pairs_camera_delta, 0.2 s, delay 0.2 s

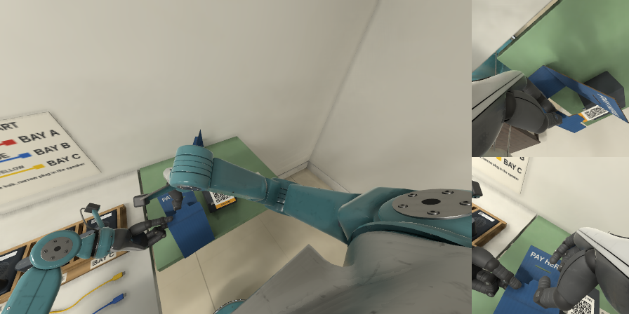R -176 119 448, -20 80 56, -46 -58 67, 15, tips 18 26 108, 17 69 112, 6 43 74. L -199 193 470, 83 -37 41, -10 -82 -56, 0, tips 16 -41 124, 17 -51 125, 6 -45 62. Base. Camera 592, 0 -73 -68

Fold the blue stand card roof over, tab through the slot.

R: position x=+0 y=+0 z=+0 grip=+53 thumb thumb_x=-2 thumb_y=-37 thumb_z=+16 index index_x=-2 index_y=+33 index_z=+14 middle middle_x=+0 middle_y=+0 middle_z=+0 | L: position x=+0 y=+0 z=+0 grip=+1 thumb thumb_x=+10 thumb_y=-29 thumb_z=-15 index index_x=+5 index_y=+25 index_z=-13 middle middle_x=+0 middle_y=+0 middle_z=+0 | base forward=+0 left=+0 turn_left=+0.0
